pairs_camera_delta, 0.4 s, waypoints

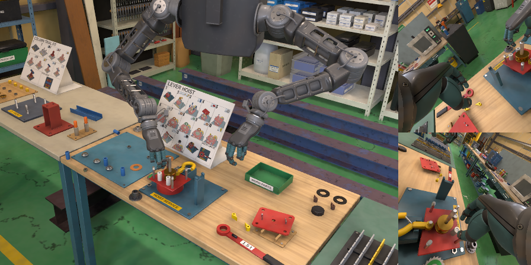R -154 119 1551, 2 89 45, 33 42 -84, 26, tips 15 26 125, 24 68 126, 7 67 125, -10 40 66. L 133 93 1406, -1 88 47, 74 -31 60, 26, tips 15 -26 124, 23 -67 125, 6 -67 125, -10 -40 66. Base. Camera 947, 2 -89 -46

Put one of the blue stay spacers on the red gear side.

R: position x=-46 y=-25 z=+19 rotation rx=+0.5 ry=+5.5 rz=+3.1 grip=-1 thumb thumb_x=+0 thumb_y=-1 thumb_z=+0 index index_x=+0 index_y=+1 index_z=+0 middle middle_x=+0 middle_y=+1 middle_z=+0 ring ring_x=+0 ring_y=+0 ring_z=+0 | L: position x=+0 y=+0 z=+0 grip=+1 thumb thumb_x=+0 thumb_y=+0 thumb_z=+0 middle middle_x=+0 middle_y=+0 middle_z=+0 ring ring_x=+0 ring_y=+0 ring_z=+0 | base forward=+0 left=+0 turn_left=+0.0
